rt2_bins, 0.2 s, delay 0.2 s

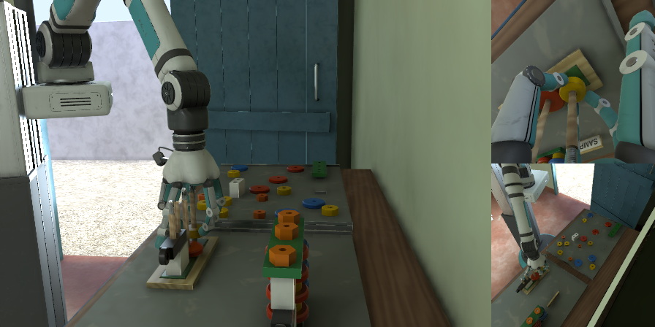R 315 -518 58, 0 0 -100, 92 -39 0, 34, tips 0 -25 146, 99 -32 140, 14 20 146, -15 20 146, -100 -32 140. Base. Camera 213 -1340 358, 24 95 -22, 97 -25 -3

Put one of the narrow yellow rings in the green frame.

0 128 128 128 128 128 130 201 128 123 130 128 128 128 130 132 130 126 131 128 128 128 128 128 128 128
